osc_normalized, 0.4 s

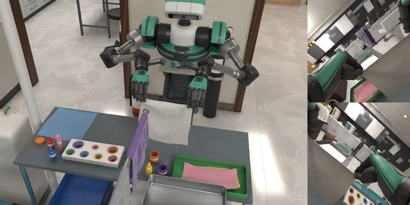R 641 -109 292, 45 8 -89, 87 15 46, 0, tips 13 37 126, 20 51 126, 4 49 126, -13 47 122, -28 48 109. L 641 106 291, 46 -7 -89, -87 16 -46, 0, tips 15 -43 124, 21 -51 126, 4 -48 126, -12 -47 121, -28 -49 109. Base. Camera 1763 155 1115, -79 -15 -59, -19 98 1

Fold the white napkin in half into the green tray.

[-0.001, -0.002, 0.000, 0.000, 0.000, 0.000, 1.00, 0.000, 0.000, 0.000, 0.000, 0.000, 0.000, 0.000, 0.000, 0.000, 0.000, 0.000, 0.000, 0.000, 0.000, 0.000, -0.001, -0.002, 0.001, 0.000, 0.000, 0.000, 1.00, 0.000, 0.000, 0.000, 0.000, 0.000, 0.000, 0.000, 0.000, 0.000, 0.000, 0.000, 0.000, 0.000, 0.000, 0.000, 0.046, 0.229, 0.000]
